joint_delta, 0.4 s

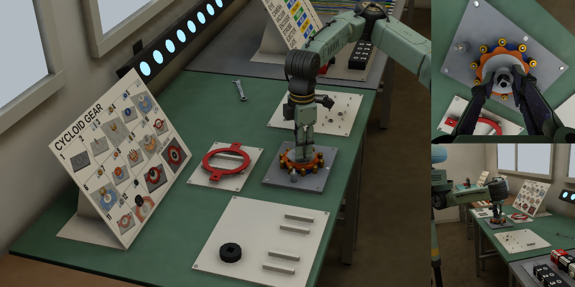R joints 63 100 -84 125 102 -89 45, 614 2 57, 0 0 -100, -30 95 0, 30. Torso joints 569. Base. Camera 679 1383 912, 10 -85 -52, -99 -8 -6

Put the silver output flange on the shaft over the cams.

R500501493501497506500515 T499 B500500500
